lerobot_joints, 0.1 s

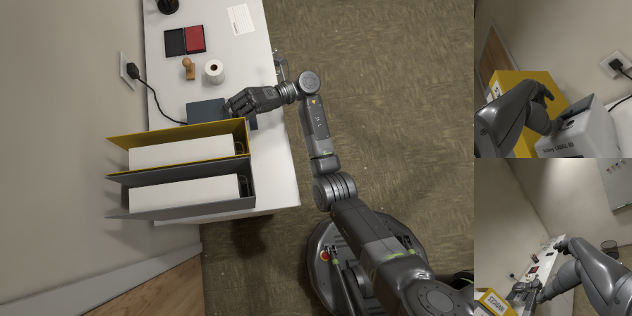R joints 78 55 -17 137 73 -67 103, 410 -111 442, 21 93 -31, 96 -14 23, 96, tips 15 -12 123, 21 106 124, 4 106 125, -13 107 122, -28 104 102. L joints 56 7 0 56 -95 -99 78, 565 506 120, -23 84 -48, 14 -46 -88, 27, tips 15 -20 124, 15 -79 125, 6 -44 75, -10 -40 66, -21 -39 60. Torso joints 164. Camera 252 487 801, 25 3 -97, -13 -99 -6
{"right_j1.pos": 78.2, "right_j2.pos": 54.6, "right_j3.pos": -16.6, "right_j4.pos": 137.2, "right_j5.pos": 73.5, "right_j6.pos": -66.8, "right_j7.pos": 102.7, "right_grip.pos": 100, "right_thumb_x.pos": 14.9, "right_thumb_y.pos": -12.0, "right_thumb_z.pos": 123.1, "right_index_x.pos": 21.1, "right_index_y.pos": 105.6, "right_index_z.pos": 124.2, "right_middle_x.pos": 3.9, "right_middle_y.pos": 106.3, "right_middle_z.pos": 125.3, "right_ring_x.pos": -12.5, "right_ring_y.pos": 106.7, "right_ring_z.pos": 121.6, "right_little_x.pos": -28.1, "right_little_y.pos": 104.4, "right_little_z.pos": 102.2, "left_j1.pos": 56.0, "left_j2.pos": 7.4, "left_j3.pos": 0.1, "left_j4.pos": 55.6, "left_j5.pos": -94.8, "left_j6.pos": -99.4, "left_j7.pos": 78.1, "left_grip.pos": 28, "left_thumb_x.pos": 15.3, "left_thumb_y.pos": -19.7, "left_thumb_z.pos": 124.0, "left_index_x.pos": 15.4, "left_index_y.pos": -79.2, "left_index_z.pos": 125.5, "left_middle_x.pos": 6.0, "left_middle_y.pos": -43.5, "left_middle_z.pos": 74.5, "left_ring_x.pos": -9.7, "left_ring_y.pos": -40.1, "left_ring_z.pos": 66.2, "left_little_x.pos": -20.9, "left_little_y.pos": -39.0, "left_little_z.pos": 60.0, "t1.pos": 163.8}

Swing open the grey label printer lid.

{"right_j1.pos": 78.5, "right_j2.pos": 54.3, "right_j3.pos": -16.9, "right_j4.pos": 137.0, "right_j5.pos": 73.3, "right_j6.pos": -66.9, "right_j7.pos": 102.8, "right_grip.pos": 100, "right_thumb_x.pos": 14.9, "right_thumb_y.pos": -12.0, "right_thumb_z.pos": 123.1, "right_index_x.pos": 21.1, "right_index_y.pos": 105.6, "right_index_z.pos": 124.3, "right_middle_x.pos": 3.9, "right_middle_y.pos": 106.3, "right_middle_z.pos": 125.3, "right_ring_x.pos": -12.6, "right_ring_y.pos": 106.7, "right_ring_z.pos": 121.6, "right_little_x.pos": -28.1, "right_little_y.pos": 104.3, "right_little_z.pos": 102.2, "left_j1.pos": 55.4, "left_j2.pos": 8.3, "left_j3.pos": 0.3, "left_j4.pos": 54.4, "left_j5.pos": -94.3, "left_j6.pos": -98.7, "left_j7.pos": 79.3, "left_grip.pos": 34, "left_thumb_x.pos": 15.3, "left_thumb_y.pos": -14.2, "left_thumb_z.pos": 124.5, "left_index_x.pos": 15.4, "left_index_y.pos": -79.4, "left_index_z.pos": 125.5, "left_middle_x.pos": 6.0, "left_middle_y.pos": -43.8, "left_middle_z.pos": 74.9, "left_ring_x.pos": -9.7, "left_ring_y.pos": -40.1, "left_ring_z.pos": 66.2, "left_little_x.pos": -20.7, "left_little_y.pos": -39.1, "left_little_z.pos": 60.0, "t1.pos": 163.5}
